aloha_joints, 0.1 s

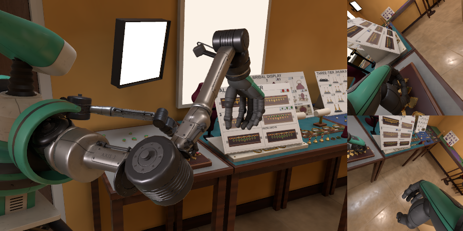R joints 126 85 -78 99 -88 102 -166, 419 -442 337, -19 0 -98, 98 0 -19, 36, tips 15 21 124, 21 72 125, 4 72 125, -12 73 122, -27 75 109. L joints 84 9 -84 64 48 -54 44, 652 -73 31, 6 -3 -100, -93 36 -7, 0, tips 17 -41 106, 19 -53 108, 6 -44 74, -10 -40 66, -21 -39 59. Torso joints 219. Base. Camera -219 -862 600, 67 67 -31, 71 -70 2
[1.466, 0.152, -1.466, 1.125, 0.843, -0.951, 0.767, 0.00, 0.017, -0.041, 0.106, 0.019, -0.053, 0.108, 0.006, -0.044, 0.074, -0.010, -0.040, 0.066, -0.021, -0.039, 0.059, 2.195, 1.485, -1.366, 1.736, -1.533, 1.784, -2.891, 0.38, 0.015, 0.021, 0.124, 0.021, 0.072, 0.125, 0.004, 0.072, 0.125, -0.012, 0.073, 0.122, -0.027, 0.075, 0.109, 0.219, 0.000, 0.000, 0.000]

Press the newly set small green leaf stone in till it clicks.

[1.463, 0.150, -1.468, 1.118, 0.842, -0.947, 0.765, 0.00, 0.020, -0.058, 0.094, 0.023, -0.036, 0.096, 0.006, -0.044, 0.071, -0.010, -0.040, 0.063, -0.020, -0.039, 0.056, 2.194, 1.484, -1.367, 1.735, -1.533, 1.784, -2.891, 0.38, 0.015, 0.020, 0.124, 0.021, 0.073, 0.125, 0.005, 0.072, 0.125, -0.012, 0.073, 0.122, -0.027, 0.075, 0.109, 0.219, 0.000, 0.000, 0.000]
